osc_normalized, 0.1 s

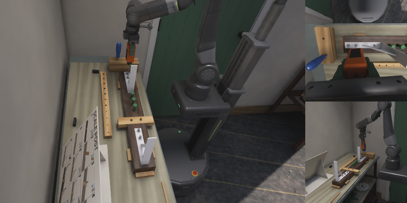R 449 -162 255, -1 0 -100, -9 100 0, 42. Base. Camera 645 829 871, -27 -67 -69, -96 21 17

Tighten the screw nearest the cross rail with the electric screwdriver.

[-0.001, -0.001, 0.023, 0.000, 0.000, 0.000, 0.42, 0.000, 0.000, 0.000]
